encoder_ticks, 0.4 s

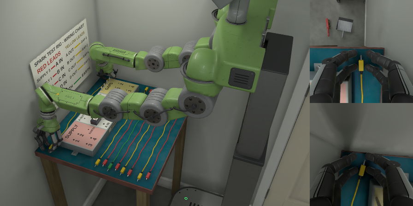R joints -1 49 10 32 7 -107 -152, 693 -305 24, 5 -45 -89, -99 -12 0, 17, tips 18 -17 147, 18 16 147, -18 18 147, -18 -16 146. L joints 0 55 8 26 20 -109 -145, 692 262 21, 0 26 -97, 100 -1 -1, 18, tips 18 17 147, 18 -17 147, -18 -16 147, -18 17 146. Torso joints 709. Base. Camera -68 1014 1092, 27 -72 -64, -93 -36 2
2042,2607,2162,2413,2129,833,314,17,18,-17,147,18,16,147,-18,18,147,-18,-16,146,2047,2679,2134,2348,2276,810,396,18,18,17,147,18,-17,147,-18,-16,147,-18,17,146,709,0,0,2048

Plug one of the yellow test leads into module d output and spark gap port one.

2042,2620,2150,2402,2122,846,314,17,18,-17,146,18,17,147,-18,17,147,-18,-16,146,2048,2715,2102,2326,2264,835,388,17,18,17,147,18,-17,146,-18,-16,147,-18,17,147,709,0,0,2048
